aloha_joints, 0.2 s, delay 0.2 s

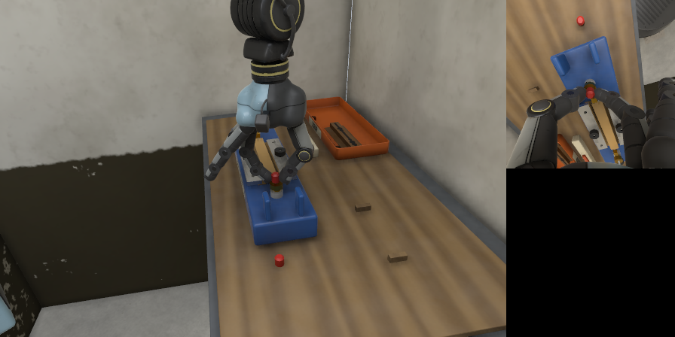R joints 13 26 4 120 -3 34 -129, 598 -96 118, 0 0 -100, -53 85 0, 10, tips 0 -19 175, 30 115 165, 0 15 178, -30 115 165. Torso joints 498. Camera 199 -486 455, 57 65 -50, 72 -69 -7
[0.233, 0.459, 0.071, 2.088, -0.056, 0.600, -2.251, 0.07, 0.000, -0.019, 0.175, 0.030, 0.115, 0.165, 0.000, 0.015, 0.178, -0.030, 0.115, 0.165, 0.498]

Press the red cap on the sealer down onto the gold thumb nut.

[0.236, 0.454, 0.072, 2.087, -0.056, 0.606, -2.253, 0.00, 0.000, -0.010, 0.172, 0.030, 0.103, 0.173, 0.000, 0.000, 0.172, -0.030, 0.102, 0.173, 0.498]
